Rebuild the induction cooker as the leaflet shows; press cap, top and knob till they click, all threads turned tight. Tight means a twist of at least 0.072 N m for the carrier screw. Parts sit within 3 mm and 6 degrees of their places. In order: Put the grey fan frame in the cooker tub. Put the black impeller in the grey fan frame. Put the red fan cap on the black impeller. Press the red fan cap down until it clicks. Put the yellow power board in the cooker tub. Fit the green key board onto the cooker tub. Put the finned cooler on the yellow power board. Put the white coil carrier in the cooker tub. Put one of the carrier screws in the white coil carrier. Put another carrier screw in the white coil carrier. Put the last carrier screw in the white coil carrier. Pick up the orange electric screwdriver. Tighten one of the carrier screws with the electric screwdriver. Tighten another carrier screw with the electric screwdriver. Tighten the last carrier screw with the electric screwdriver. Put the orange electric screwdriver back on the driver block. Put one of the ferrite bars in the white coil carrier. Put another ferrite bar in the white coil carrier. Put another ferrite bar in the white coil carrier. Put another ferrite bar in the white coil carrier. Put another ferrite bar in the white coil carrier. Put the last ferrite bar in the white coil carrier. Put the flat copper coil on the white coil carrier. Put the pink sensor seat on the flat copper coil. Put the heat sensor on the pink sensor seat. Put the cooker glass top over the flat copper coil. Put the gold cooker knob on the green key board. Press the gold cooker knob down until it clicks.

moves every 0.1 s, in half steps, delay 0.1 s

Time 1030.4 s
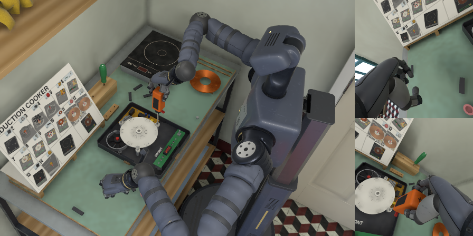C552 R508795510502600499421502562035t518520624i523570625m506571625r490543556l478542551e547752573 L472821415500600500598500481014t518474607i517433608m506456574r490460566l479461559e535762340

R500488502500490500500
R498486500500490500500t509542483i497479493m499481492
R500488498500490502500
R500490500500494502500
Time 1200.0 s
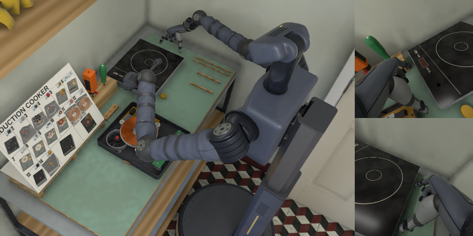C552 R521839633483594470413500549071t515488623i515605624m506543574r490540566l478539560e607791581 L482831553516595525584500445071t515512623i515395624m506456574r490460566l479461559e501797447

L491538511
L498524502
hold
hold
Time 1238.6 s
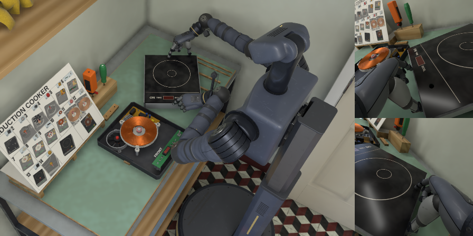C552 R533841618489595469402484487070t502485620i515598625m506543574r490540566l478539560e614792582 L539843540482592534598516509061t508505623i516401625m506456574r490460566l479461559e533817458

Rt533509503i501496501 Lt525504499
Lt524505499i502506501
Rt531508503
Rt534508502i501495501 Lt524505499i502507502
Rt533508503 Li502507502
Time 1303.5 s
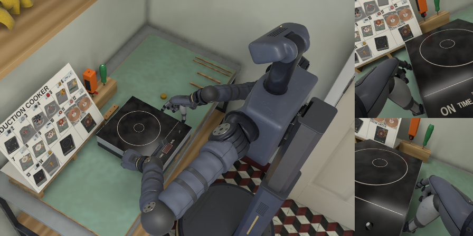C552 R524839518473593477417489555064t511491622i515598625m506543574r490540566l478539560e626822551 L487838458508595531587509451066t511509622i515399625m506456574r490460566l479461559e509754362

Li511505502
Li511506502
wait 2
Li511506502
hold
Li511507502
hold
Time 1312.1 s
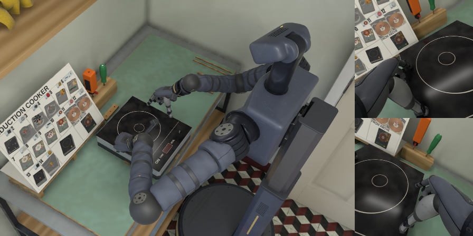C552 R509827518489598482415500553070t515488623i515604624m506543574r490540566l478539560e599815551 L480833471512598518585499447073t515513622i515393623m506456574r490460566l479461559e499761372

Li501506501
Ri502502500m500500508
Ri505502500m499508528 Li501507502
Ri507501500m499535545 Li500509503
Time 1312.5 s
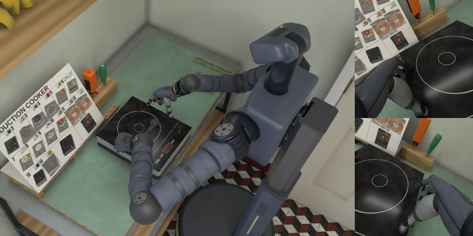C552 R509827518489598482415500553071t515488623i515605624m506543577r490540566l478539560e599815551 L480833471511598518585500447074t515514622i515393623m506456574r490460566l479461559e499761372

Ri506500500m500557539 Li501511503
Rm501546520 Li501512503
Rm501527503 Li501513503
Rm501512499 Li501514504
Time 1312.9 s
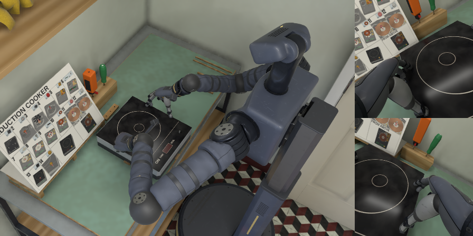C552 R509827518489598482415500553096t515488623i523605624m506597626r490540566l478539560e599815551 L480833471511598518585500447073t515514622i516395623m506456574r490460566l479461559e499762372

Li500514504
Rm500504500 Lt497493501
hold
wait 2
R500500520502496498500t500514501i500487501m500491500 L499500494t497494501
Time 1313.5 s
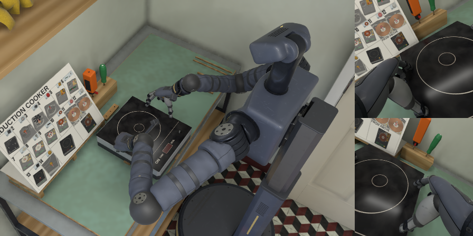C552 R509827518489598482415500553096t515488623i523606624m506607625r490540566l478539560e599815551 L480833471511598518585501447072t515514622i515397625m506456574r490460566l479461559e500761372

R501500540506492497500t500518501i500483501m500488500e510484533 L496478485498496500500
R504500553508488497500t500516501i500486501m500488500 L482460464496490502500t499498501
R508500555508486497500t500514500i500487500m500488500 L470452442494486503500t502503501i500495499
R510500555506486497500t500513500i500487500m500488500 L463460423492482503500t503504500i500488497
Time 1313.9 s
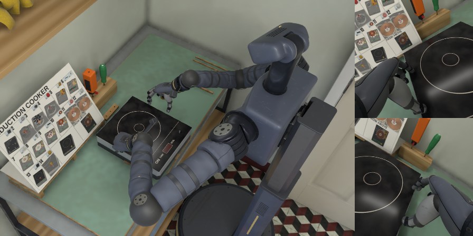C552 R509828525491599485412499548072t515505624i523590625m506595625r490540566l478539560e601812557 L478829468510598517587500450061t512508623i516409627m506456574r490460566l479461559e501758369

R508498555506486497500t500512500i500489500m500488500 L458472415490478503500i500488497
R505500557508486497500t500510500i500490500m500488500 L452480410487476505500i500492498
R505502559508486497500t500502500i500495500m500488500 L450480412487476505500
R505502559508486497500t500501500i500496500m500495500 L452480412489478505500
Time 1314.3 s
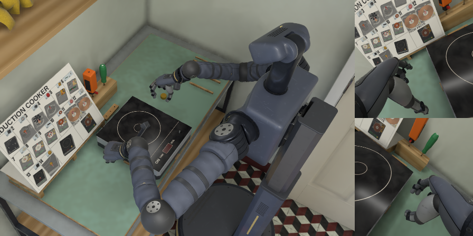C552 R511827537495599490408499539043t515519624i523575625m506580625r490540566l478539560e605809564 L469822450505599511593499464071t515512623i516395624m506456574r490460566l479461559e510750361

R507504557508488497500t500502500m500495500 L456480412489478505500
R508512553508488497500 L459484417490478503500
R506520549506488497500i500498500 L462492427490480503500
R504524539504490496500t501509499i500494499m500495499r500500498l501500498 L473510453494488503500
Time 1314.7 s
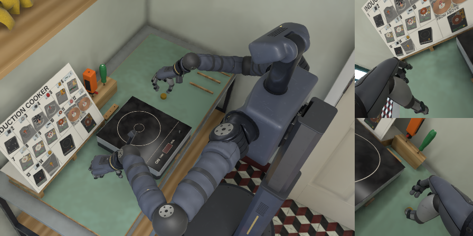C552 R513829550498600496404499529034t515522624i523571625m506571625r490540566l478539560e610805571 L460818431501600503598499480071t515512623i516396624m506456574r490460566l479461559e517743355

R503526529504494498500t500502500i500499500m500499500r500500501l501500500 L487526476496494502500
R502526520504496500500t500499500i500502500m500501500r500500501 L497522492
R502526514502496500500
R503526508
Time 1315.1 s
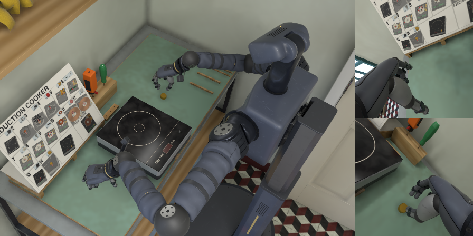C552 R513834557500600499403500524029t515525624i523569625m506569625r490540566l479539559e613804573 L456821424500600500599500486071t515512623i516396624m506456574r490460566l479461559e518743355

R503530506
R501530506
R500528504502498500500
R500528502
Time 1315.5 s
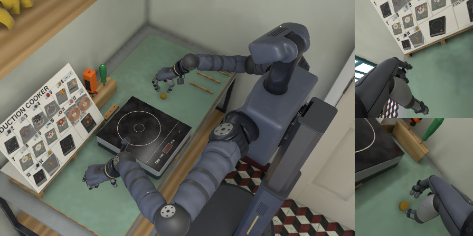C552 R514840558500600499403500523032t515523624i523571625m506571625r490540566l479539560e615805572 L456821424500600500599500486071t515512623i516396624m506456574r490460566l479461559e518743355

R500526500500500500500
R502516498
hold
R500500500
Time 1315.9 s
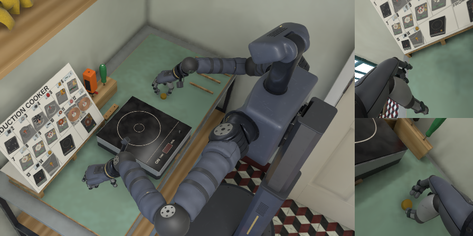C552 R514845559500600500403500522032t515523624i523571625m506571625r490540566l479539560e616806571 L456821424500600500599500486071t515512623i516396624m506456574r490460566l479461559e518743355

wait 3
R502498500
R502496500
R502498500e499494506
hold
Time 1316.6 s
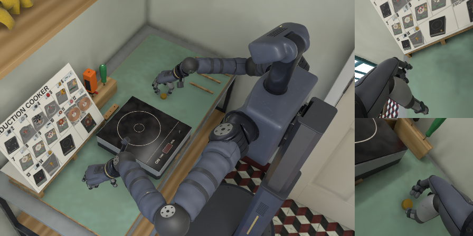C552 R514844559500600500403500522032t515523624i523571625m506571625r490540566l479539560e616806571 L456821424500600500599500486071t515512623i516396624m506456574r490460566l479461559e518743355

hold
hold
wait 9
R502508498
R506518497
